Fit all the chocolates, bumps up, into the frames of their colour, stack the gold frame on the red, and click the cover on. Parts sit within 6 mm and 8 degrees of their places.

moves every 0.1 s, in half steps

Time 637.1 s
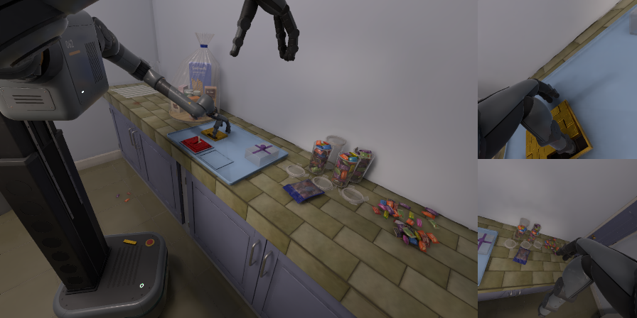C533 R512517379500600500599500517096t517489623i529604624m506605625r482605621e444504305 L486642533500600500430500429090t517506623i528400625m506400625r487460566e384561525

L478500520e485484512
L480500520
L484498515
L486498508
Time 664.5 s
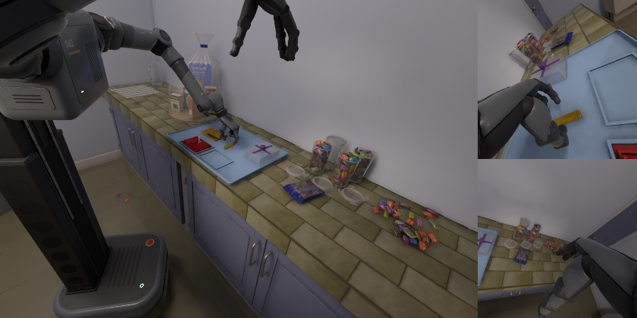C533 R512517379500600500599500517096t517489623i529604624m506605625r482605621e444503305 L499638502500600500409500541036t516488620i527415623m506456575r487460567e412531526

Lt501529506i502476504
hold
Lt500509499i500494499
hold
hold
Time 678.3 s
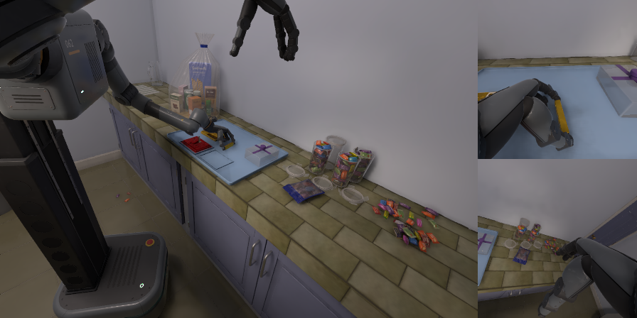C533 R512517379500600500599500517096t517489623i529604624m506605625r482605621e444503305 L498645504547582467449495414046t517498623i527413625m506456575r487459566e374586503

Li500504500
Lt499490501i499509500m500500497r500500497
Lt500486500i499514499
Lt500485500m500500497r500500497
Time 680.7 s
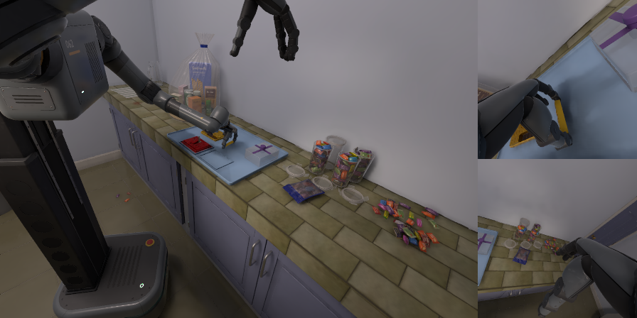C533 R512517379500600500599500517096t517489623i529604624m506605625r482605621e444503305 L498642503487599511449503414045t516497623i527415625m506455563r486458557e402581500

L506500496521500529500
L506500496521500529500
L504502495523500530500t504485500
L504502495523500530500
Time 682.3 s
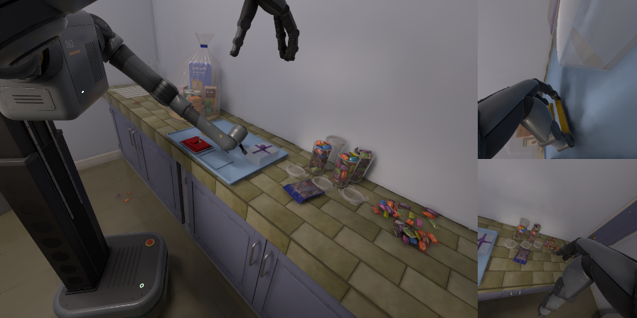C533 R512517379500600500599500517096t517489623i529604624m506605625r482605621e444503305 L499644502447575540447508416049t518500623i527412625m506455563r486458557e428572473

L498500499t500507500i501491500m500501504r500501504
Lt500505500m500500506r500501505
Lt499502500m500499507r500501505
Lt499499500m500500506r500501505
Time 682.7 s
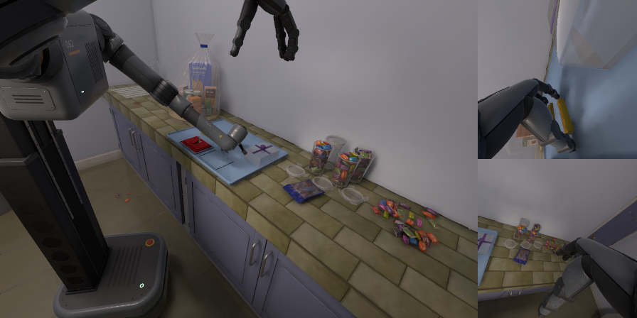C533 R512517379500600500599500517096t517489623i529604624m506605625r482605621e444503305 L498644502447575540447508416058t517504623i528404625m506455570r487459562e428572473

L500498500m500501505r500501505
L500492500
L500486500497502501500m500500502
L500482500496508501500
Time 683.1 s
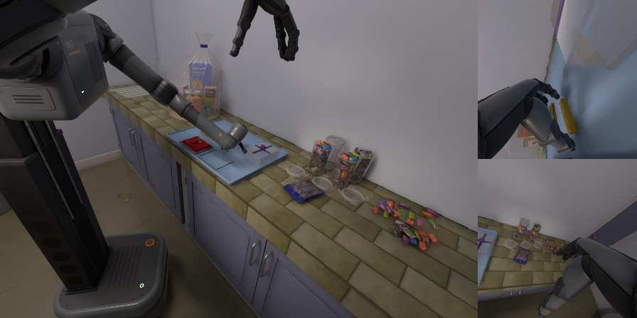C533 R512517379500600500599500517096t517489623i529604624m506605625r482605621e444503305 L499642502447575540446507416057t517504623i528404625m506456574r487460566e427573476

L498484499494514500500
L497490501490520498500
L497496501486524497500e462508563
L497496501482528498500
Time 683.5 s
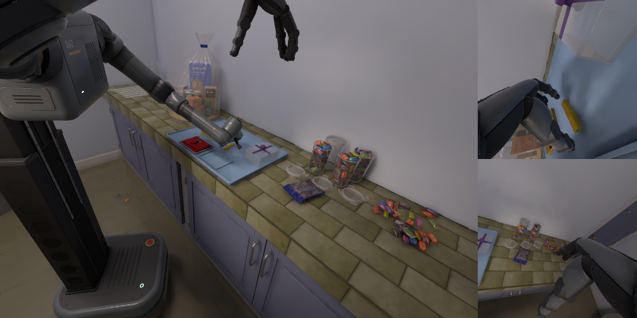C533 R512517379500600500599500517096t517489623i529604624m506605625r482605621e444504305 L499640502456579542433501426057t517504623i528404625m506456575r487460567e421575487

L497496501482530498500
L497494501482532498500
L497494501482532498500
L497496501482530498500
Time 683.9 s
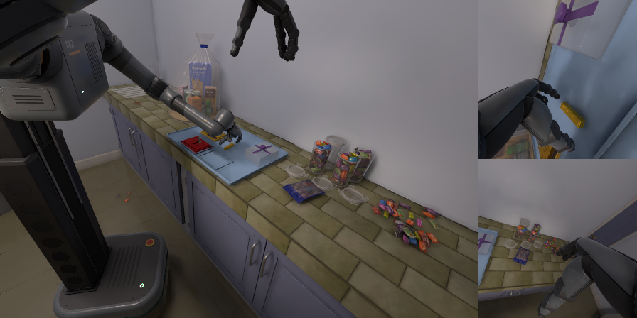C533 R512517379500600500599500517096t517489623i529604624m506605625r482605621e444504305 L499638502467586540417494445057t517504623i528404625m506456575r487460567e411576500

L496498501482530498500
L497498501482530496500
L497500501482530496500
L497500501482530498500
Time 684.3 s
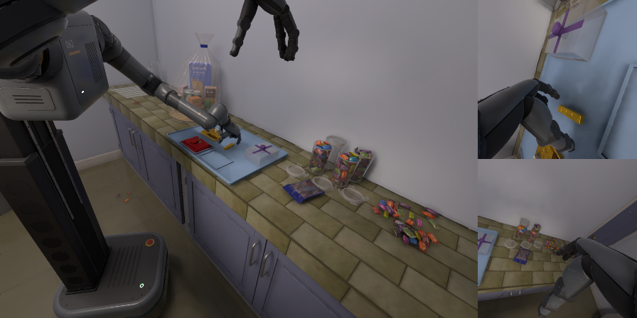C533 R512517379500600500599500517096t517489623i529604624m506605625r482605621e444504305 L499638502477591535407491464057t517504623i528404625m506456575r487460567e403574508

L497498503482530498500
L497498503482530498500
L497500503482530498500
L499500502482530496500
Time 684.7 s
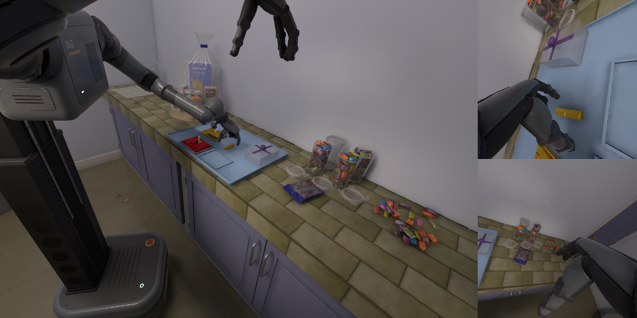C533 R512517379500600500599500517096t517489623i529604624m506605625r482605621e444504305 L498638502487596526401489491057t517504623i528404625m506456575r487460567e396571515

L499500504482530496500
L499498504482530498500
L497500503482530498500
L497500501482530498500
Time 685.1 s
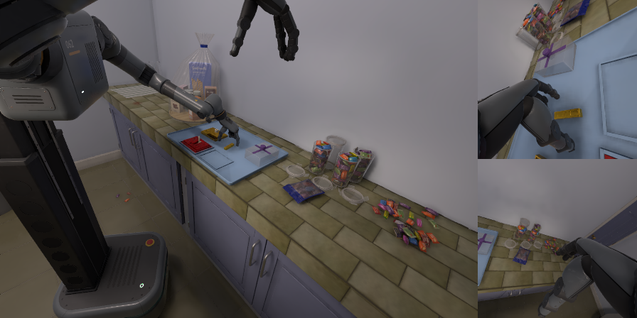C533 R512517379500600500599500517096t517489623i529604624m506605625r482605621e444504305 L498638502494598517401492513057t517504623i528404625m506456575r487460567e393566520

L499500504482532498500
L501498504482530498500e506460524
L501498504482526496500
L499500504486520497500
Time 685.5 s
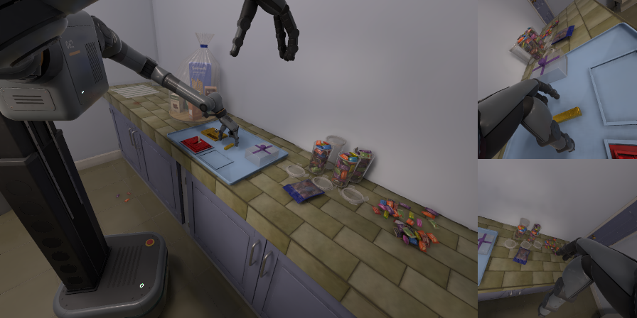C533 R512517379500600500599500517096t517489623i529604624m506605625r482605621e444504305 L498638503500600503407498537057t517504623i528404625m506456575r487460567e394559525

L499500502492514499500
L500498500494510500500
hold
hold
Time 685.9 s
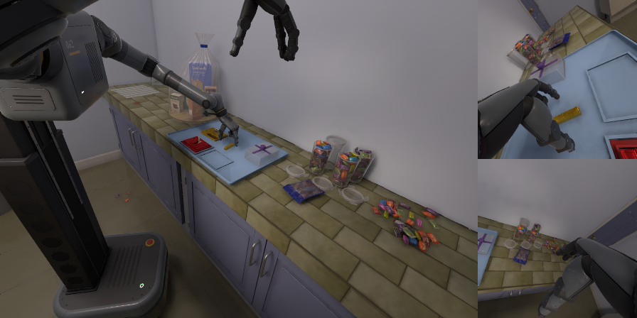C533 R512517379500600500599500517096t517489623i529604624m506605625r482605621e444504305 L498638503500600500410500543057t517504623i528404625m506456575r487460567e395557525

hold
hold
Lt500501500i500499500
Lt500504500i500496500
Lt500507499i501493499
Lt500507499i501493499
Lt500505499
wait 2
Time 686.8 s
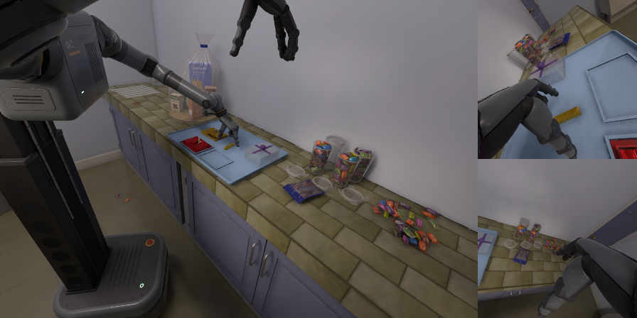C533 R512517379500600500599500517096t517489623i529604624m506605625r482605621e444504305 L498638503500600500410500543070t517512622i529395624m506456575r487460567e395557525

hold
hold
L503500497500502500500t500492502i499506501
L507504492t500486502i499512501
L506514494t500484498i498514499
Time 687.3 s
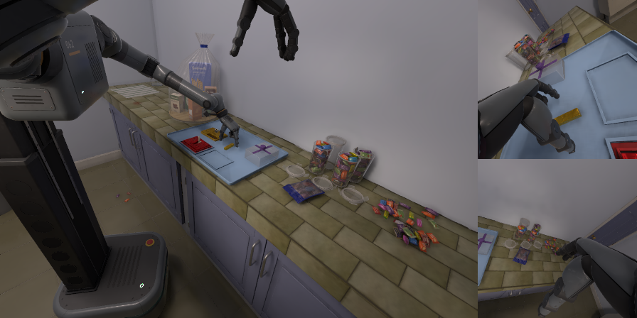C533 R512517379500600500599500517096t517489623i529604624m506605625r482605621e444504305 L499639502500600500410500544055t517502624i528405625m506456575r487460567e396557525

L503524497t500488495i499512495
L501518498t500490489i499512488
Lt500488486i499512486
Lt500489490i499510490
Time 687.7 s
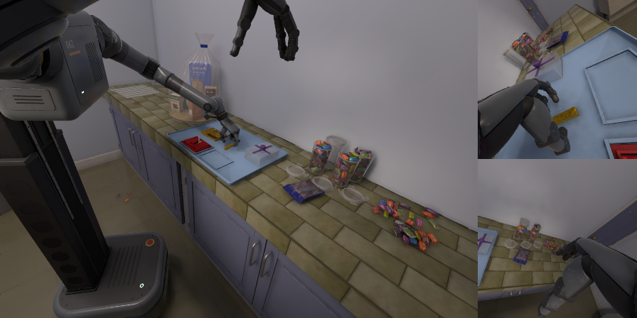C533 R512517379500600500599500517096t517489623i529604624m506605625r482605621e444504305 L500642501500600500410500544030t517486611i527423611m506456575r487460567e397559524

Lt500490495i499510496
Lt500491498
Lt500496499i499505499
Li499504500
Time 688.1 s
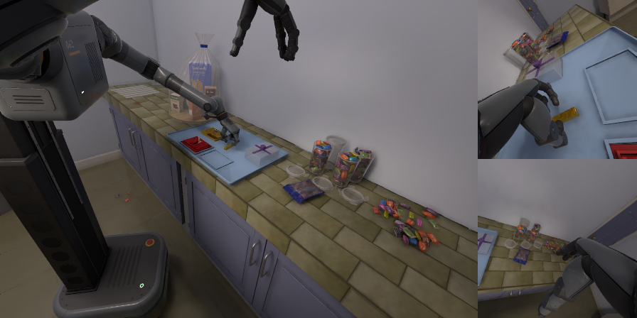C533 R512517379500600500599500517096t517489623i529604624m506605625r482605621e444504305 L500642501500600500410500544017t517477608i526431609m506456575r487460567e397559524

Lt501500500
Lt500498500i500502500
Lt500497500
L500506500t500499500i500503499
L499512502t500499500i500501500
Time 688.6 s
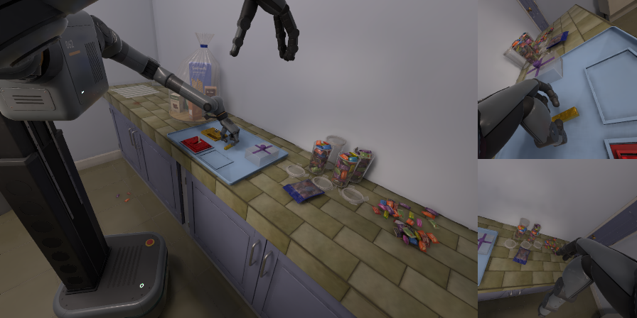C533 R512517379500600500599500517096t517489623i529604624m506605625r482605621e444504305 L500642501500600500410500544013t517475608i526434609m506456575r487460567e397559523

L500514500i500501500
L500514500t500499500i500499500
L500510500t500499500i500499500
L498506499
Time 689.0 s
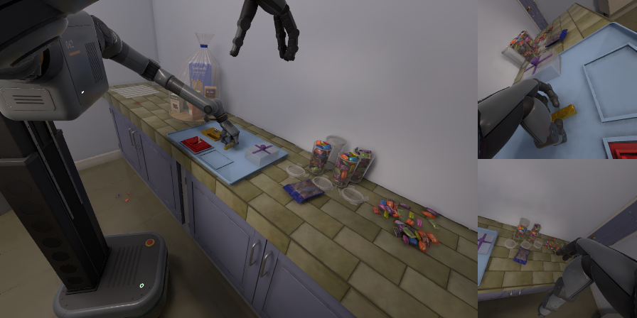C533 R512517379500600500599500517096t517489623i529604624m506605625r482605621e444504305 L500645501500600500410500544012t517474608i526434609m506456575r487460567e397561522

hold
hold
L500500500t500497500i500503500
Lt500495500i500505500
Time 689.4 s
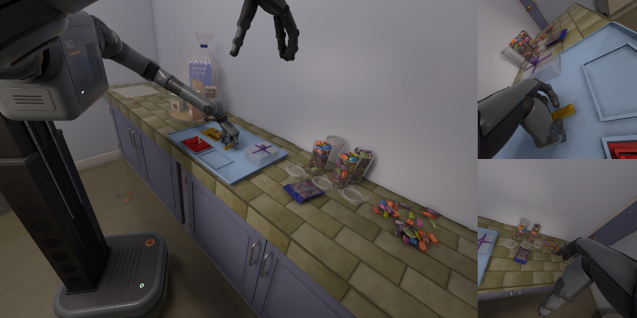C533 R512517379500600500599500517096t517489623i529604624m506605625r482605621e444504305 L499646501500600500410500544011t517473608i526435609m506456575r487460567e397561522

hold
Li500505500
Li500505500
Lt500499500i500505500
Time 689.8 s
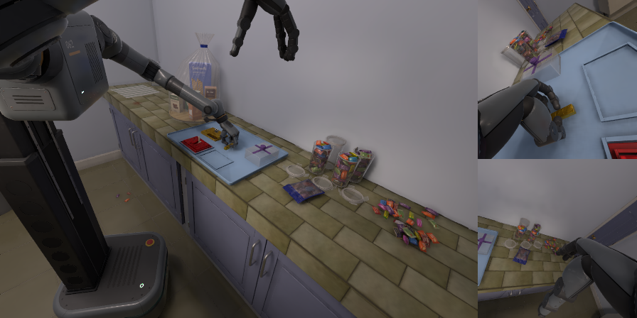C533 R512517379500600500599500517096t517489623i529604624m506605625r482605621e444504305 L499646501500600500410500544004t517469608i525441609m506456575r487460567e397561522

Lt500501499i500501499
Lt501498498i500502498m500500499r500500499
Lm500500497r500500497
Lt501496499i500504499
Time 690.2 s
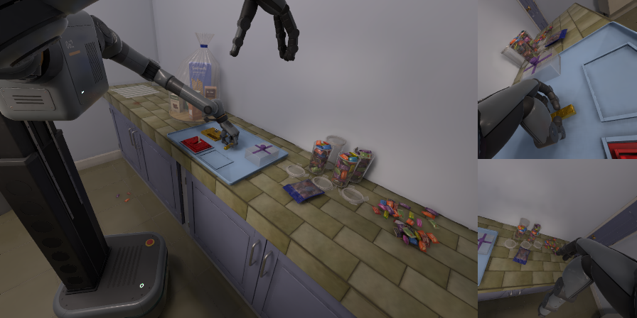C533 R512517379500600500599500517096t517489623i529604624m506605625r482605621e444504305 L499646501500600500410500544004t518469607i525442608m506456573r487460565e397561522

Lt500496499m500500497r500500497
Lt500495499i499505498m500500497r500500497
Lt500494498i499506497m500500497r500500497
L500498500t501493498i500507497m500500497r500500497
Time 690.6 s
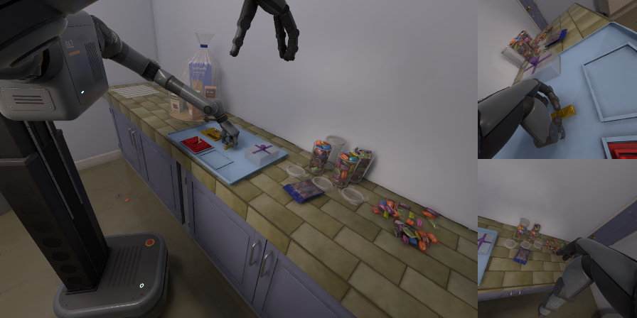C533 R512517379500600500599500517096t517489623i529604624m506605625r482605621e444504305 L499646501500600500410500544004t517469607i525442609m506456569r487460561e397561522

L499482502m500500497r500500497
L497462503500496500500
L490450509500484500500m500500497r500499498
L481450517500468500500
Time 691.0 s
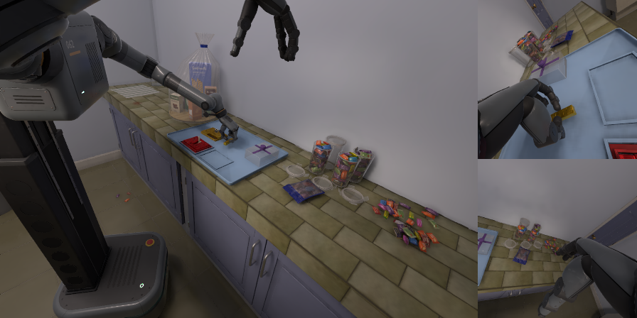C533 R512517379500600500599500517096t517489623i529604624m506605625r482605621e444504305 L498637503500600500407500536003t517469608i525442610m506456565r487459558e394558525

L470462525500452500500
L461476531500440500500m500499498r500499499
L458488534500432500500
L458494538501428498500
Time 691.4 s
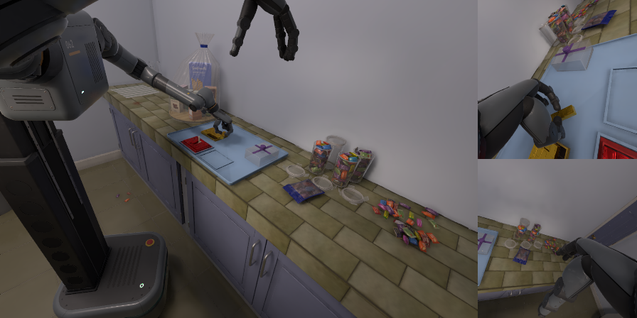C533 R512517379500600500599500517096t517489623i529604624m506605625r482605621e444504305 L490632510500600500400500490004t517469608i525442610m506455563r487458557e381561526

L458498538501428498500
L457502537502428501500
L456504539502430501500
L457506537502430501500
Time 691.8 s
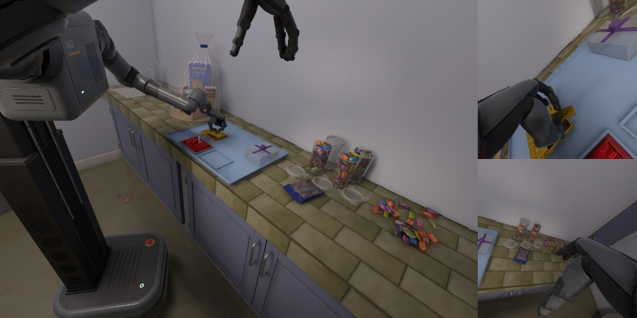C533 R512517379500600500599500517096t517489623i529604624m506605625r482605621e444504305 L480632519501600500420501440004t517469608i525442610m506455563r487458557e372570521

L462514533502438501500e492528476
L469524527500450500500
L479532518499466502500
L489534507501482503500
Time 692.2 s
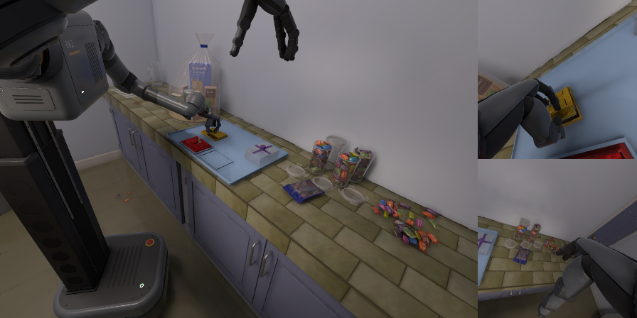C533 R512517379500600500599500517096t517489623i529604624m506605625r482605621e444504305 L475637524501600500442500418004t517469608i525442610m506455563r487458557e370575516

L497522503
hold
hold
hold
L500502500
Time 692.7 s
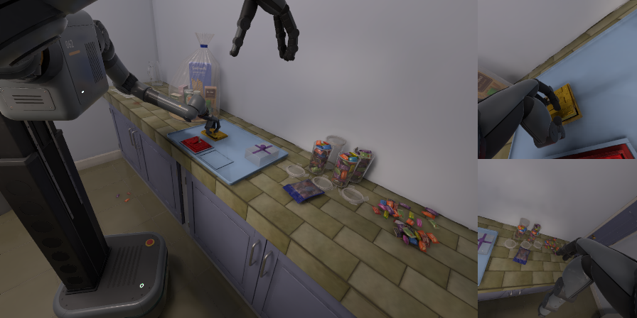C533 R512517379500600500599500517096t517489623i529604624m506605625r482605621e444504305 L474639525500600500444500417004t517469608i525442610m506455563r487458557e371576515

L498506499
L498508499
L500508500
L499508502
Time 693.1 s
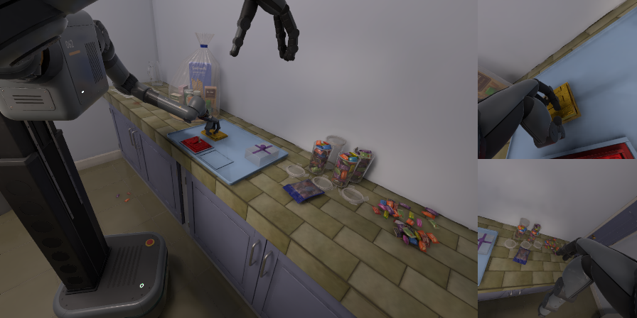C533 R512517379500600500599500517096t517489623i529604624m506605625r482605621e444504305 L474641524500600500444500417004t517469608i525442610m506455563r487458557e371577514

L500506506
L498504510
L499504508
L499506504
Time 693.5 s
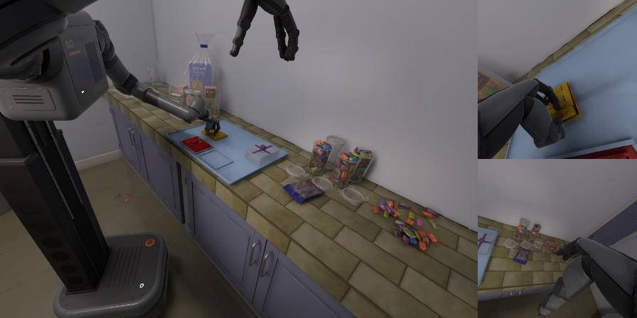C533 R512517379500600500599500517096t517489623i529604624m506605625r482605621e444504305 L474642526500600500444500417004t517469608i525442610m506455563r487458557e371577514

L501506498
L501506496
L501504496
hold
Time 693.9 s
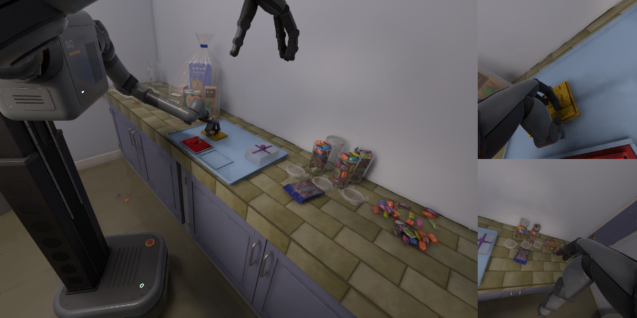C533 R512517379500600500599500517096t517489623i529604624m506605625r482605621e444504305 L474644526500600500444500417004t517469608i525442610m506455563r487458557e371577514

hold
Lt501494498r500499500
Lt501498499i500503498
Lt500501500i500499500r500501500
Lr500501500
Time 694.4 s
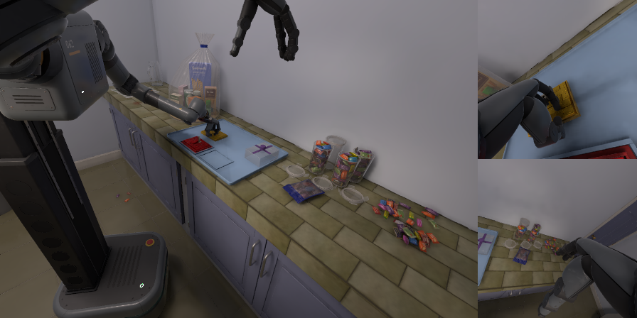C533 R512517379500600500599500517096t517489623i529604624m506605625r482605621e444504305 L474644525500600500444500417004t517469608i525442609m506455563r486457557e371577514

Lt500502500i500498500
Lt500504500i501494500m500501504r500501503
Lt500502500m500500506r500501505
Lm500500506r500501505
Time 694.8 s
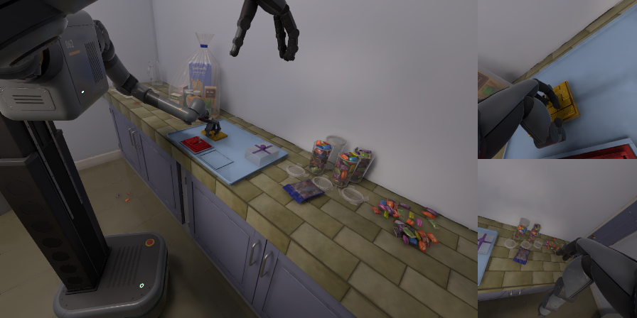C533 R512517379500600500599500517096t517489623i529604624m506605625r482605621e444504305 L474643525500600500444500417009t517472608i525437609m506456567r487459560e371577514

Lt500499500m500500506r500501506
Lm500500505
L500498500m500501504r500500503
L500484500r500500502
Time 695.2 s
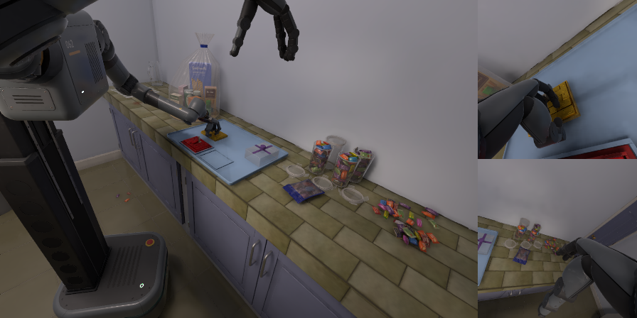C533 R512517379500600500599500517096t517489623i529604624m506605625r482605621e444504305 L474643525500600500444500417009t517471608i526436609m506456573r487460565e371577514

L501468503
L505458515498508499500m500500501
L509456529498518499500t500502500i500499500e495466530
L515466546500526500500i500498500e498458535
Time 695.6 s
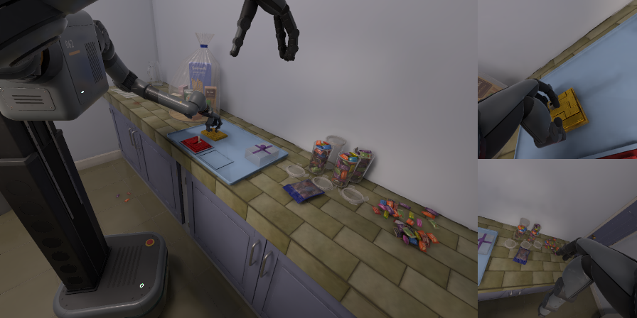C533 R512517379500600500599500517096t517489623i529604624m506605625r482605621e444503305 L476635529500600500439500421009t517472608i526435609m506456575r487460567e370573518

L519482558500532500500
L516496550500528500500
L510502531500518500500
L504504512
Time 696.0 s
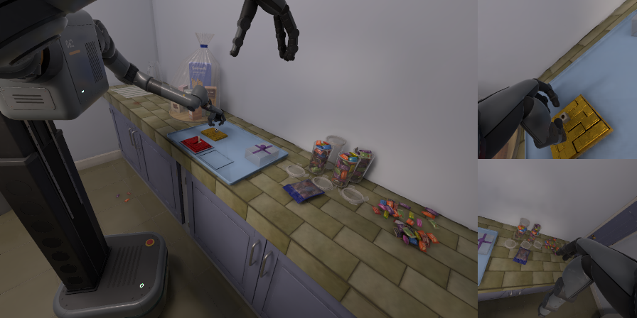C533 R512517379500600500599500517096t517489623i529604624m506605625r482605621e444503305 L479633538500600500425500433011t517473608i526434609m506456575r487460567e371567523

L501502504
hold
hold
hold
Lt500502502i500497503m500500502
